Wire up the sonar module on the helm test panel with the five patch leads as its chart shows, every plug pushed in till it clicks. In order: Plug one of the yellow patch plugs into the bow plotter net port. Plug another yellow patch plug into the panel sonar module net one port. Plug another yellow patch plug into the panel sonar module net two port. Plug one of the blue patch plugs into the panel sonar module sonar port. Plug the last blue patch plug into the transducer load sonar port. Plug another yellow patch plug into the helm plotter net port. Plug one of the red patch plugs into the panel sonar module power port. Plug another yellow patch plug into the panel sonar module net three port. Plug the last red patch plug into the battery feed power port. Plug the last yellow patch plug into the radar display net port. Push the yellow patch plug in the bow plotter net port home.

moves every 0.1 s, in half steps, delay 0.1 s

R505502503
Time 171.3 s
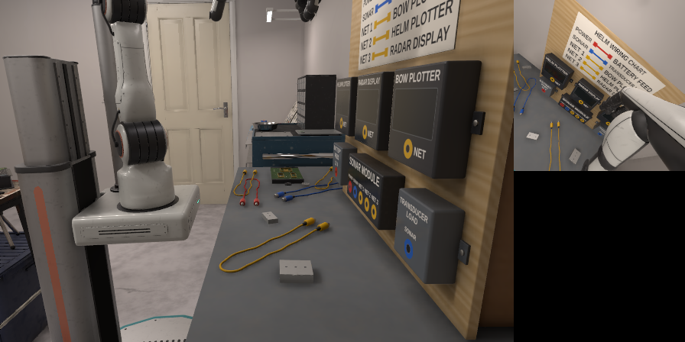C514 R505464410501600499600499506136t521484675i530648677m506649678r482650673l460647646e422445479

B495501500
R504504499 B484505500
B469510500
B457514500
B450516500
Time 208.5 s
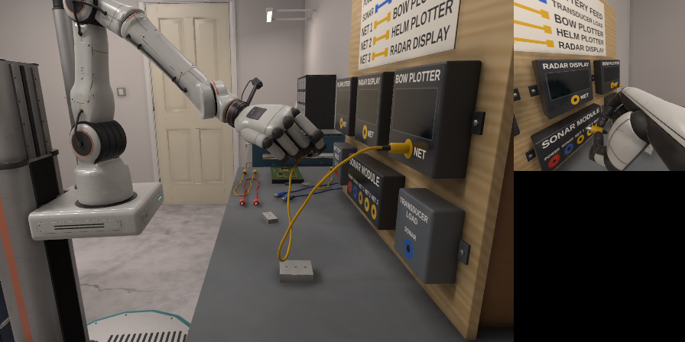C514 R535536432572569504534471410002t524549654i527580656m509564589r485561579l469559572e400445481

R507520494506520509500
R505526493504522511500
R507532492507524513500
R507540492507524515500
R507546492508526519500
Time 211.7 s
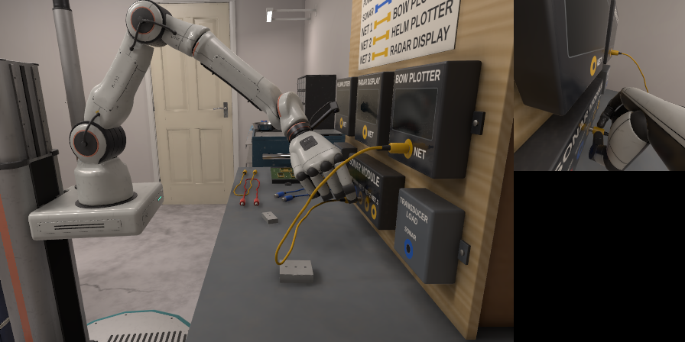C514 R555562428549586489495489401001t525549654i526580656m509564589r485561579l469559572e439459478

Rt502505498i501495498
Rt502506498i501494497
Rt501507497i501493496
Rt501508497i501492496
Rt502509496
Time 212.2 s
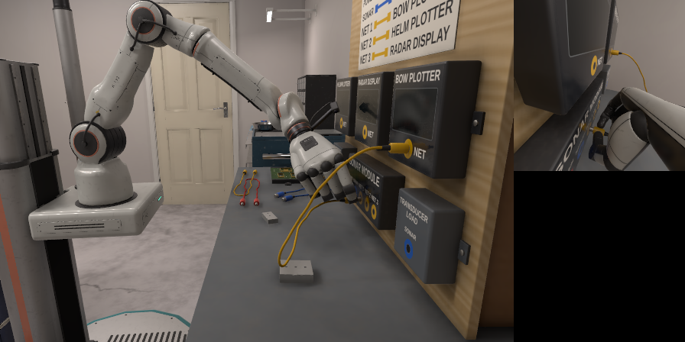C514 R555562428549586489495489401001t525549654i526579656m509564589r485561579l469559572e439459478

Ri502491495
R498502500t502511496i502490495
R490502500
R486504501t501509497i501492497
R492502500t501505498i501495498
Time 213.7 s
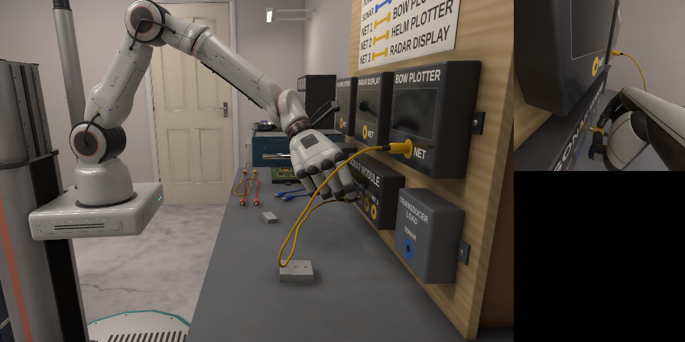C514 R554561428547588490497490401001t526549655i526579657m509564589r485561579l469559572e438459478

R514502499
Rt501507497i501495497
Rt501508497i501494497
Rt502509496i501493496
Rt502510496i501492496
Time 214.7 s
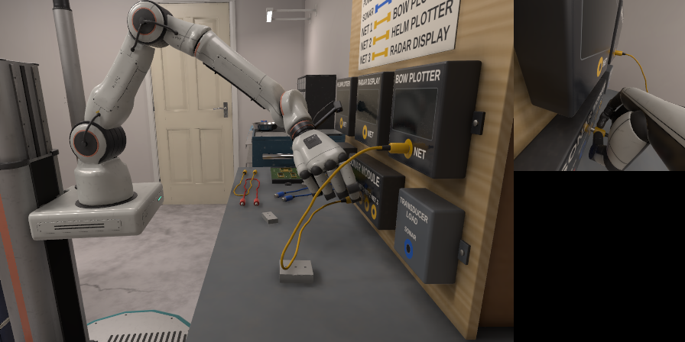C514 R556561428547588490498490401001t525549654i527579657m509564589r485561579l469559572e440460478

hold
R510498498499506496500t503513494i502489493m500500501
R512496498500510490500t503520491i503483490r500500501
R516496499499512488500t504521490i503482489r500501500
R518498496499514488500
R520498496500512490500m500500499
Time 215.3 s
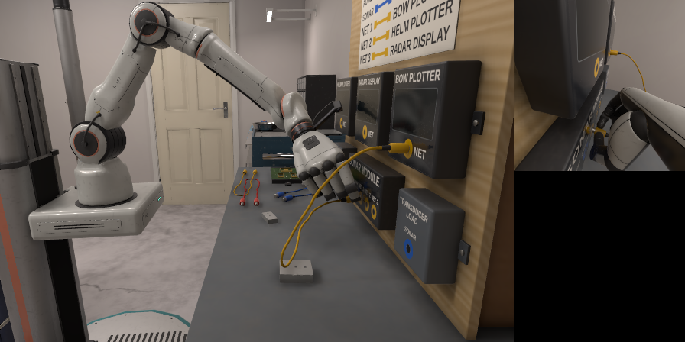C514 R557561428551585486490490401001t522549654i527579657m509564590r486561580l469559572e441460479

R522498495500510492500i503482489
R523496495499508494500t506521490i503481488
R523496493
hold
R517498494502502500500
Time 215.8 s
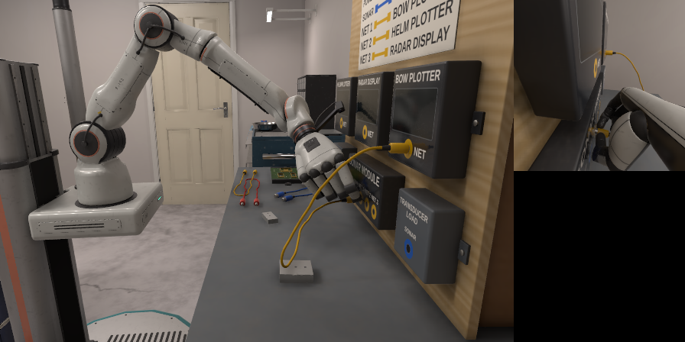C514 R558561428554582483483490402000t518550654i526579657m509564589r486561580l469559572e443462479

hold
hold
R509498494
R503496493500500500500
R502494491499496504500
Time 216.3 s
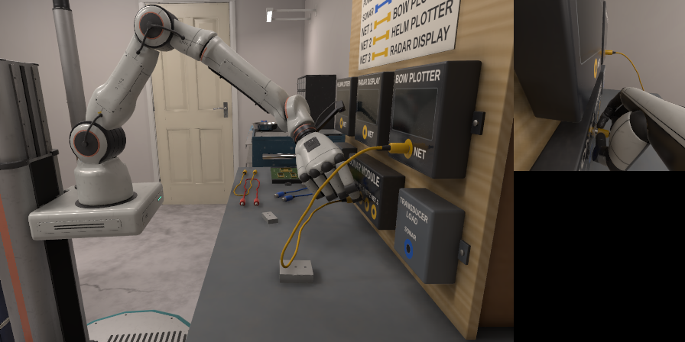C514 R558561428554582483483491402000t518550654i526579657m509564589r486561580l469559572e443462479

R506490489500494508500
R510490488
R512492489
R516492490
R516492490
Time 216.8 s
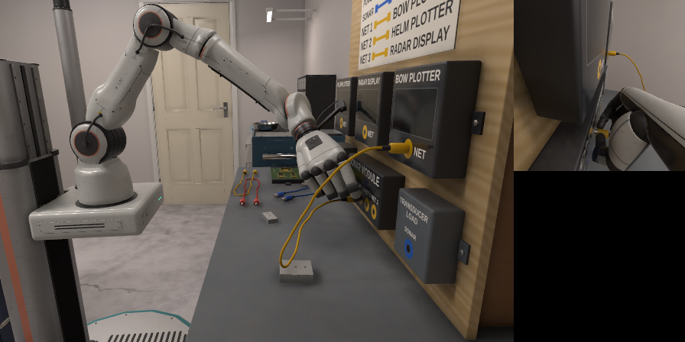C514 R558561428551585485487490401000t518549654i526578657m509564589r486561580l469559572e443462479

R517492492
R517494492
hold
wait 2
R511498496t507518492i503484490
R505500497t503508497i501493496
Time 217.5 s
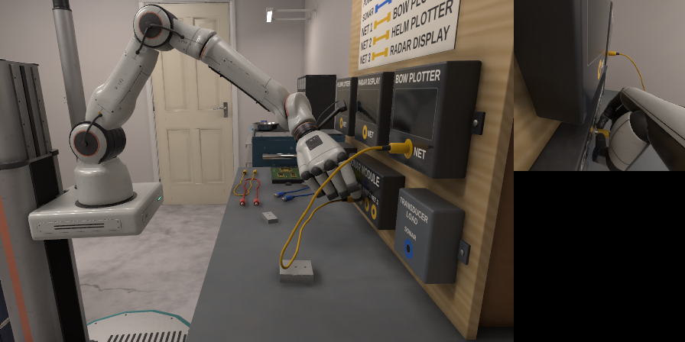C514 R558561428551584484487490401000t518549655i526578657m509564589r486561580l469559572e443462479

R508500498t499500500i498500500
Rt499499500i495503501
Rt501498500i499503500
R504502501500498502500t501497500i499503500
R491508504501490506500t501495500i499506500m500500501r500500501l500500501
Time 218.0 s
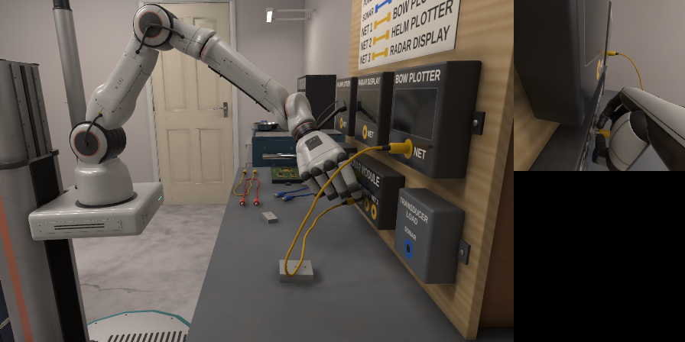C514 R558561427552584484486490401003t518547655i527579657m509564589r486561580l469559572e443462479

R477512505501484512500t503493500i498512500m500499508r500500504l500500504
R480510504500488510500t504497500i498509500m500497510r500497508l501497507
R494506501t504501500i499504500m500498511r501495507l501498504
Rt503502500m499500508r500497507l501497506
Rm499501506r500498504l501499506
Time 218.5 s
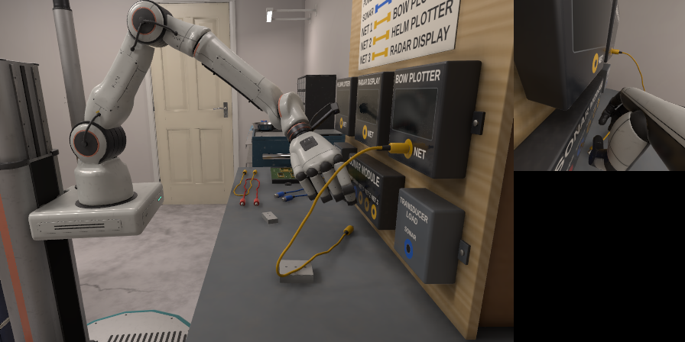C514 R554562429548587489495490401012t523543655i524590657m509561600r486557588l469557578e439459478

Rr500500503l501498504
Rr500500503l500500502
Rl500500501
hold
R504500499
hold
R504502499
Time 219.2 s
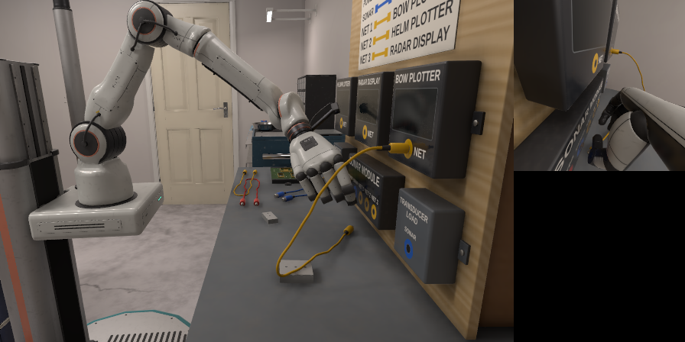C514 R554562428548587489495490401011t524543655i525590657m509561604r486557594l469555584e439459478

hold
R492504502492494500500t501498500i500502499
R473502506478480501500
R459504511467470501500m500500501
R460504513465468501500
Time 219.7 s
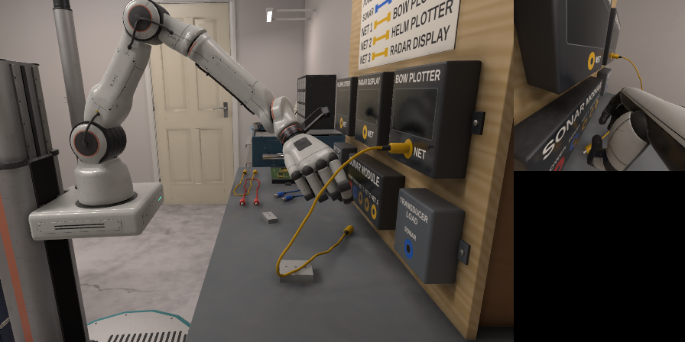C514 R550562429549586484505479402014t525541655i525592656m509562605r486557594l469555584e437458479

R468506513465466501500
R474504512467464501500
R480504510469464500500
R484504510469464500500
R490504508470462502500
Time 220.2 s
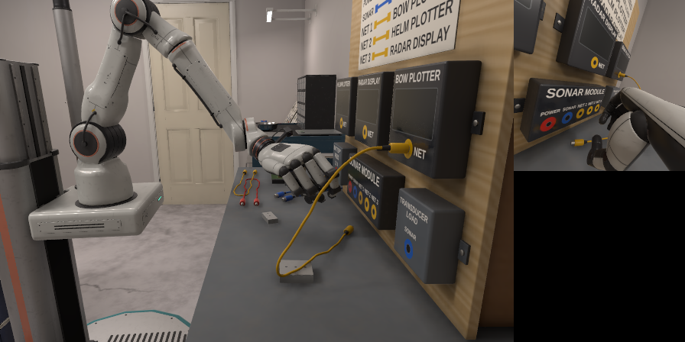C514 R542561431555579474535450421014t525541655i525592656m509561605r486557594l469555584e429454479

R493504506472462502500
R497504505474460501500
R499504506474460501500
R499502506474460501500
R501504506475460499500
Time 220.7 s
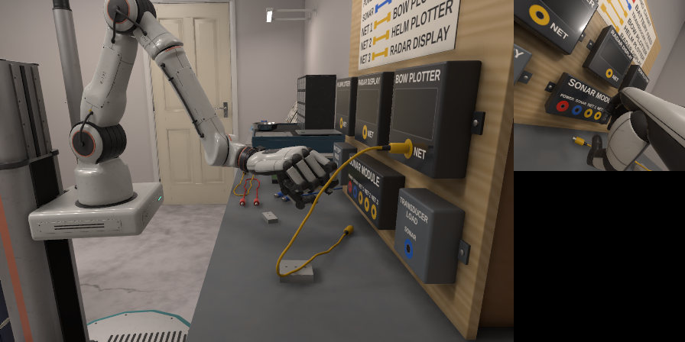C514 R540561433563573474559433455014t525541655i525592656m509561605r486557594l469555584e427453475

R503504503475460499500
R505506503476458501500
R505502503475458499500
R502502502475458499500
R502504502475458499500
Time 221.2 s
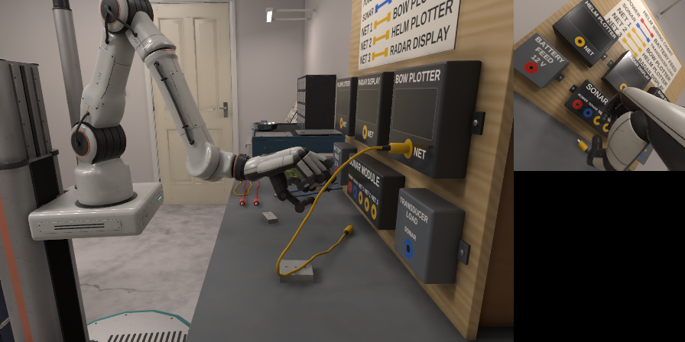C514 R540561435571568482568427498014t525541655i525592656m509561605r486557594l469555584e428455467

R504502499477460499500
R503502497477458499500
R501502496475458499500
R499502496475458499500
R502500498477456499500
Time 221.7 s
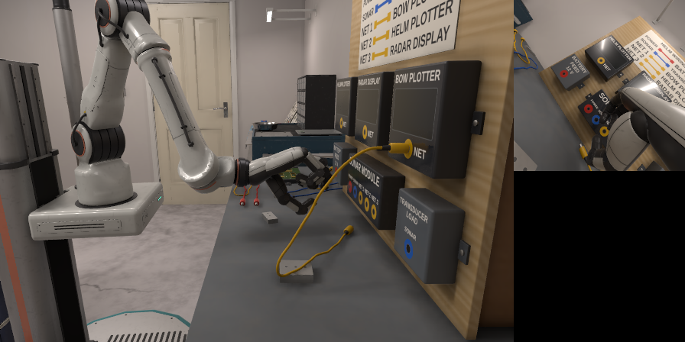C514 R540561437576564495560431541014t525541655i525592656m509561605r486557594l469555584e429458457

R503500495478458501500
R503502493476458503500
R503502493476458503500
R505500495476458503500
R507502494477460505500
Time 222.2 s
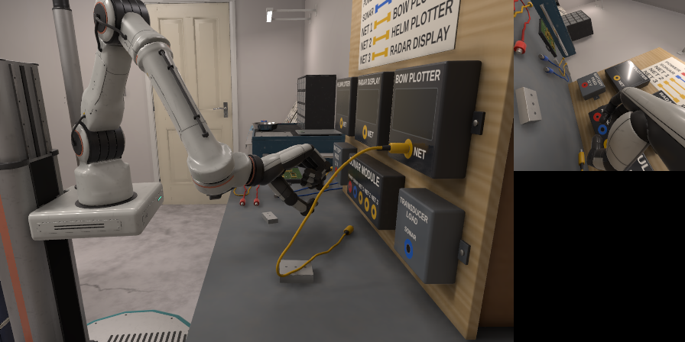C514 R539561437575566510538445575014t525541655i525592656m509561605r486557594l469555584e431462449

R507502492475460505500
R507504492475460505500
R507504492473460506500
R506506491473460508500
R506506491475460507500
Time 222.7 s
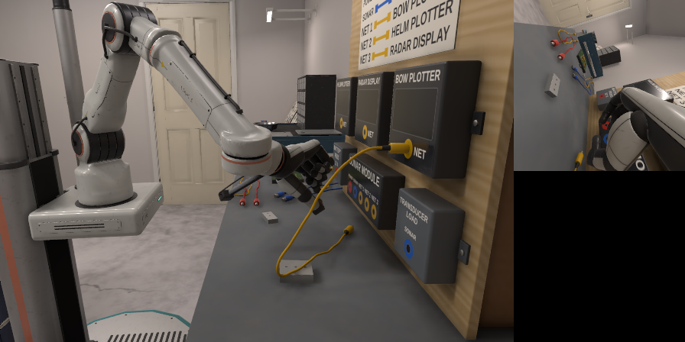C514 R539562436566572520506468595014t525541655i525592656m509561605r486557594l469555584e437468445

R510508490475460505500
R513510485475460505500
R516514478475460505500
R522520471475460505500
R524520468480466504500
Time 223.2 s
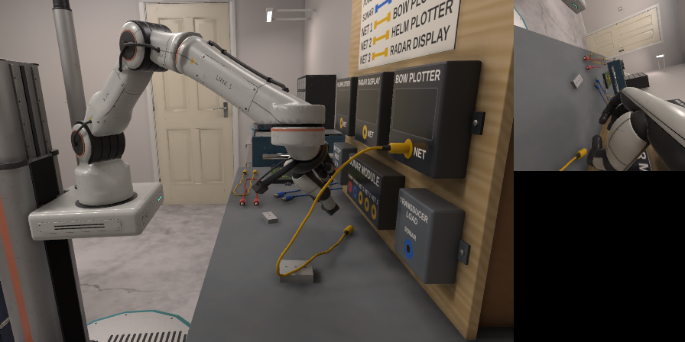C514 R541565431554581525469492595014t525541655i525592656m509561605r486557594l469555584e446478443

R523520473485476505500
R516516478490486502500
R512510489494492501500
R509504496
hold
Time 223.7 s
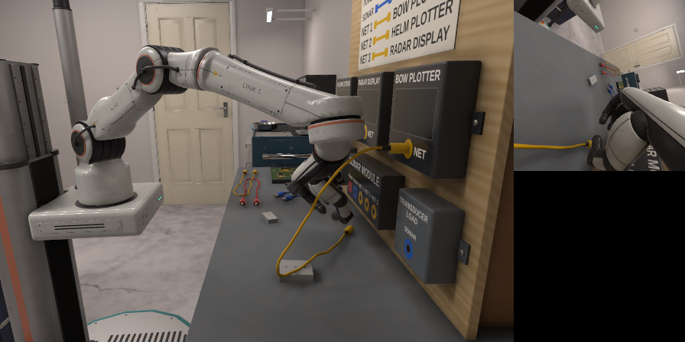C514 R544569426547585525453500588014t525541655i525592656m509561605r486557594l469555584e455490439

R506502499
hold
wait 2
R518512500505500487500
R531522504513498475500
R538526506516498470500
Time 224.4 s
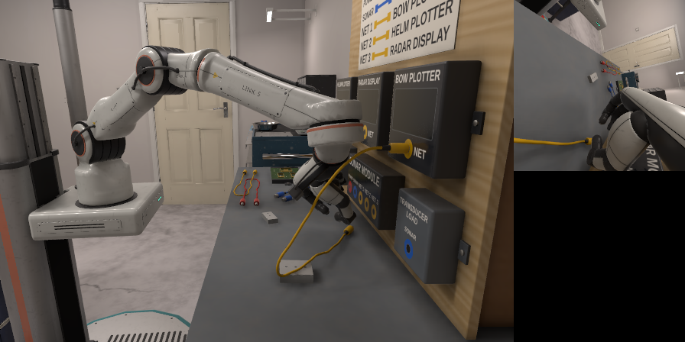C514 R546570426552581527453501588014t525541655i525592656m509561605r486557594l469555584e455491439

R540526506516500470500
R540526506516500470500
R536526505514500470500
R523530503508500482500
R510532500
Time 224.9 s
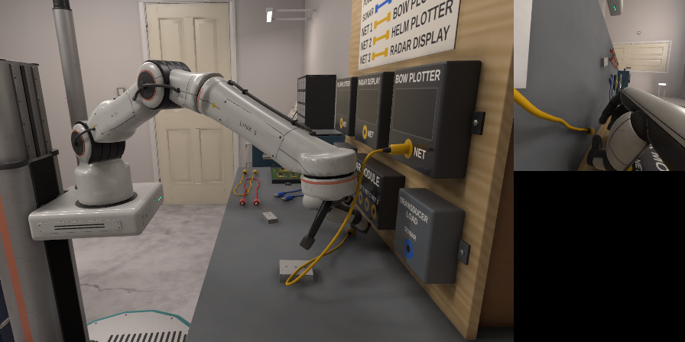C514 R556575429571560538452500588014t525541655i525592656m509561605r486557594l469555584e456498435

R506528499
R503518497
hold
R504506499
hold
R504504499500500500500
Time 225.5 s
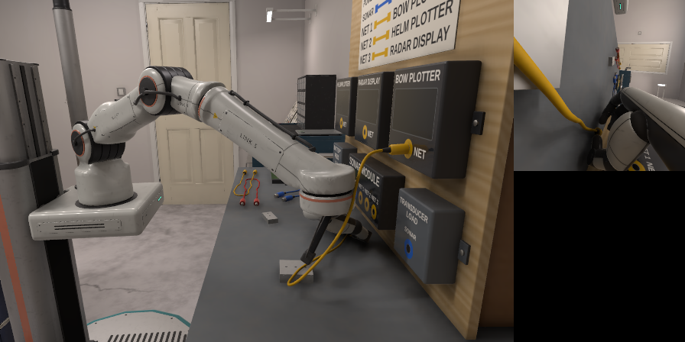C514 R556580429571559539452500588014t524541655i525592656m509561605r486557594l469555584e457501434

Rt500503500i500498500
Rt500506500i500495500
hold
Ri500495500
Ri500495500
Rt500501500i500495500
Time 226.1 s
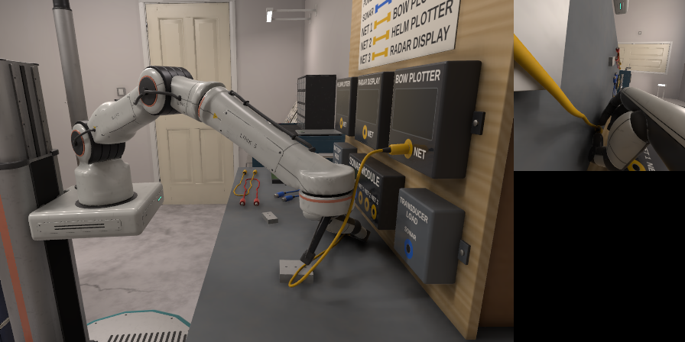C514 R556580429571559539452500588007t524547655i525588657m509561605r486557594l469555584e457501434

Rt501502500i501495500
Rt501503500i501494500
Rt501502499i501497498
Rt501509495i502491494m500501497r500501497l501500497
Rt502516492i503484490m500500495r500500496l501501496
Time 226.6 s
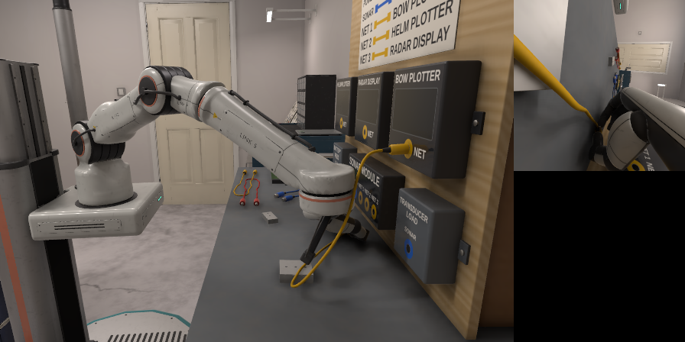C514 R556579429571559539452500588003t525548655i526583658m509561605r486557594l469555584e457501434

Rt501513494i502487493r500500496
R504496499t500508498i501490496m500500495r500500496l501501496
R494462499t500506498i501492497m500500496r500500496
R484424499m500500496r500501496l501501497
R470406502497504503500t501508497i502491495m500500496r500501496l500501497
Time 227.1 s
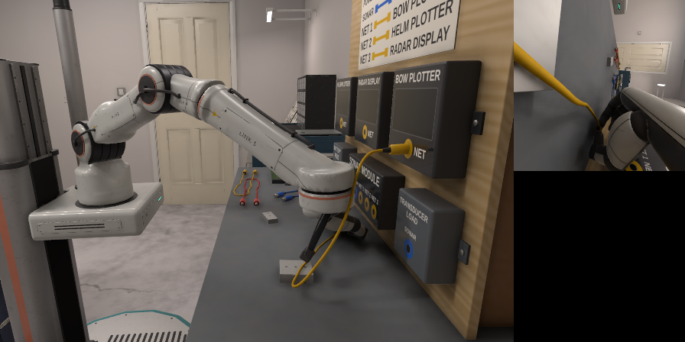C514 R555577429571559539452500588000t525550653i526582656m509562598r486557587l470557578e456499434

R461414508493506506500t501510496i502489494m500500496r500501496l500501497
R451424510493514506500t501512495i502488493m500500496r499501496l500501497
R445436512495524503500t501514494i503485492m500501496r499501497l500501497
R453452510496530501500t501512495i503487493r499502497
R471464506496530501500t501514493i503485491m500502498
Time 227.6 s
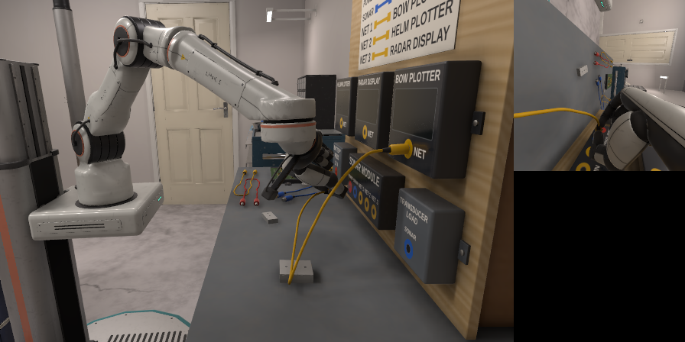C514 R543554430574562526464504593000t525550653i526582656m509562591r486558581l469559574e441473443

R484472503496532501500t502516493i503483490r500502499
R493474504494534499500t502517492i503482489m500501499r500502499
R505480503493534497500
R519488502493532497500
R531502500496520499500
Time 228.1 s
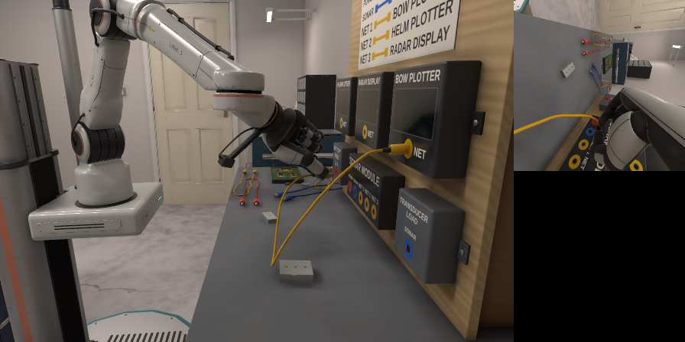C514 R539545429579561499495508600001t525550653i526582656m509564589r486561579l469559572e426457456

R536514498498508500500
R530514496t501516493i503483490
R516508499
R508502500
Rt501511495i503487493m500500499r499501499l500501499
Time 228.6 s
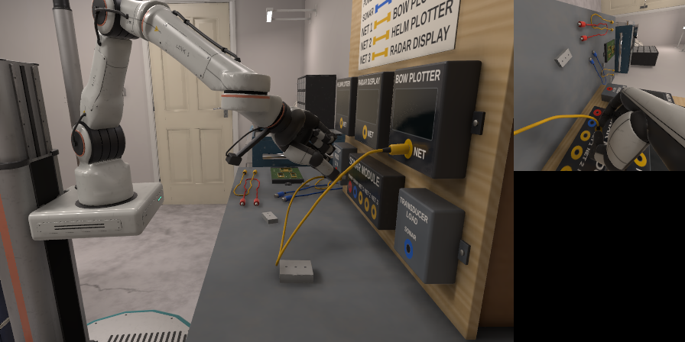C514 R546547429579561490505510599001t525550654i526582657m509564589r486561579l469559572e427457457

Rt501507497i502491495m500501498r499501498
Rt500506498i501492496m500500499r500501499
Ri501492496
Rm500500501
hold
